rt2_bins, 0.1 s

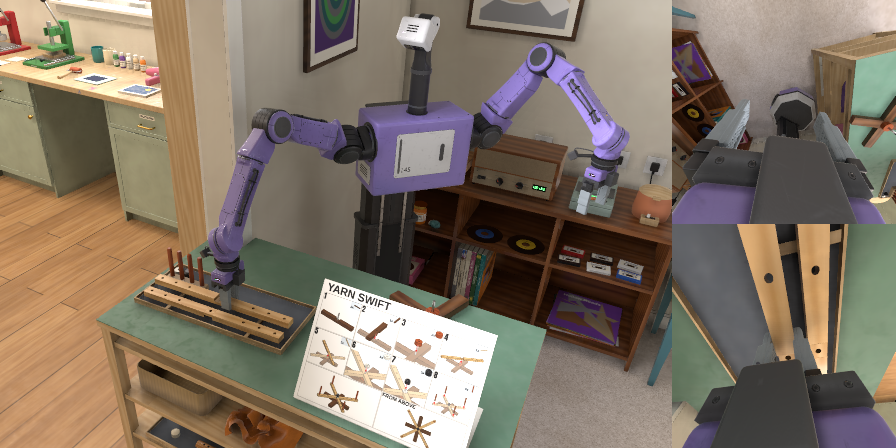R 295 -663 47, 0 0 -100, 72 -70 0, 27. L 465 388 303, 0 0 -100, 34 -94 0, 94. Base. Camera 1639 -831 1075, -82 29 -50, 32 95 3

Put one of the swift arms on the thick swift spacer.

0 140 144 135 128 127 130 212 128 128 128 128 128 128 0 128 128 128
